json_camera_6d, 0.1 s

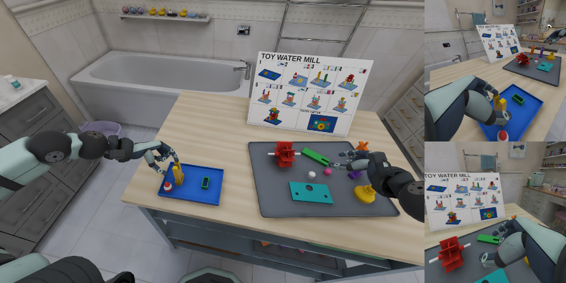R 352 51 488, -46 2 89, 78 -46 42, 27, tips 12 12 104, 13 67 106, 6 36 62, -9 34 55. L -126 71 522, 62 73 30, -48 65 -59, 27, tips 13 -12 105, 13 -66 105, 5 -36 62, -9 -34 55. Base. Head 12 48. Camera 549, 0 -67 -74
{"right": {"position": [0.352, 0.051, 0.488], "rotation": [-0.416, -0.888, -0.195, 0.782, -0.459, 0.423], "gripper": 0.027, "thumb": [0.012, 0.012, 0.104], "index": [0.013, 0.067, 0.106], "middle": [0.006, 0.036, 0.062], "ring": [-0.009, 0.034, 0.055]}, "left": {"position": [-0.126, 0.071, 0.522], "rotation": [0.623, -0.222, -0.750, -0.477, 0.652, -0.589], "gripper": 0.027, "thumb": [0.013, -0.012, 0.105], "index": [0.013, -0.066, 0.105], "middle": [0.005, -0.036, 0.062], "ring": [-0.009, -0.034, 0.055]}, "base": [0.000, 0.000, 0.000], "head": [0.207, 0.838]}

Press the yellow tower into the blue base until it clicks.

{"right": {"position": [0.352, 0.051, 0.488], "rotation": [-0.416, -0.888, -0.195, 0.782, -0.459, 0.422], "gripper": 0.027, "thumb": [0.013, 0.012, 0.104], "index": [0.013, 0.067, 0.106], "middle": [0.006, 0.036, 0.062], "ring": [-0.009, 0.034, 0.055]}, "left": {"position": [-0.128, 0.079, 0.530], "rotation": [0.626, -0.219, -0.748, -0.477, 0.652, -0.590], "gripper": 0.026, "thumb": [0.013, -0.012, 0.105], "index": [0.013, -0.066, 0.105], "middle": [0.005, -0.037, 0.062], "ring": [-0.009, -0.034, 0.056]}, "base": [0.000, 0.000, 0.000], "head": [0.207, 0.838]}
